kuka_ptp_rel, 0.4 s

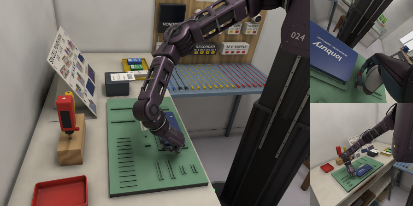R joints 50 38 -86 59 107 -75 -126, 397 -205 34, 0 0 -100, -72 70 0, 3, tips 15 26 91, 16 46 92, 6 37 56, -8 33 50, -18 34 45. Torso joints 871. Base. Camera 871 126 603, -62 -56 -55, -70 71 7

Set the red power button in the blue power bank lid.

PTP_REL {A1 0.27, A2 6.72, A3 1.43, A4 9.94, A5 0.39, A6 1.49, A7 6.71}
GRIP(0.0)
SET_middle({middle_x 0.1, middle_y 1.1, middle_z -1.7})
